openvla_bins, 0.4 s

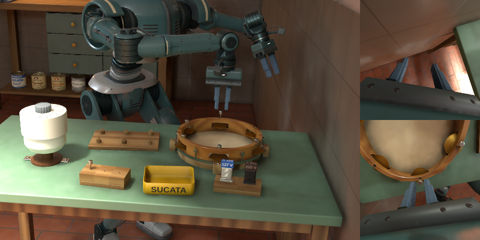R 133 -47 1554, -4 94 34, -100 -7 7, 20. L 351 -180 1831, 35 93 5, -58 26 -77, 55. Base. Camera 612, 3 -93 -35

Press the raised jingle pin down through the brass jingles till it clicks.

128 128 128 128 128 128 1 128 128 128 128 128 128 128 128 128 128
